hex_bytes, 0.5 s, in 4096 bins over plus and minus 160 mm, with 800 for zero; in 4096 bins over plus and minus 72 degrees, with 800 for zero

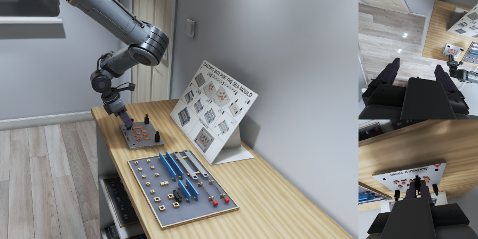R -158 605 1176, 47 87 18, -36 0 93, 16. L -208 110 1576, 0 100 0, 40 0 -91, 94. Base. Camera 665, 3 44 90, 100 -8 0

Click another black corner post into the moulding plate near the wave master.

828AA07B380C590815FFF800800800800800800000800800800
